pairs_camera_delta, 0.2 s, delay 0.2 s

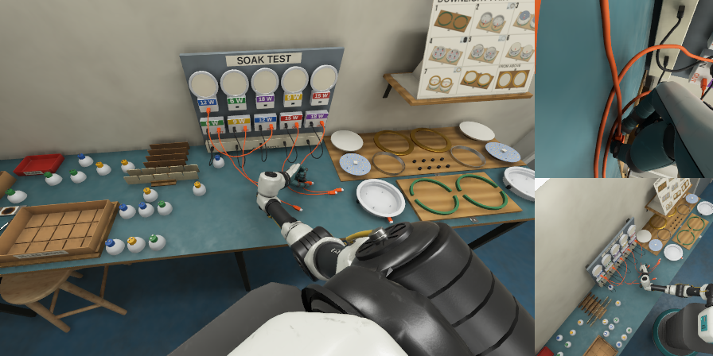R 162 18 907, 83 37 42, 2 -77 64, 0, tips 15 35 124, 16 55 127, 6 44 72, -10 40 65, -21 40 58. Base. Head -36 50. Camera 717, 0 -64 -77

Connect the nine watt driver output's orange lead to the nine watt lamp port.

position x=-1 y=-26 z=-25 rotation rx=-3.0 ry=+0.6 rz=-4.2 thumb thumb_x=+2 thumb_y=+11 thumb_z=-3 index index_x=+2 index_y=-9 index_z=-4 middle middle_x=+0 middle_y=+0 middle_z=-4 ring ring_x=+0 ring_y=+0 ring_z=-4 little little_x=+1 little_y=+1 little_z=-4 | base forward=+0 left=+0 turn_left=+0.0
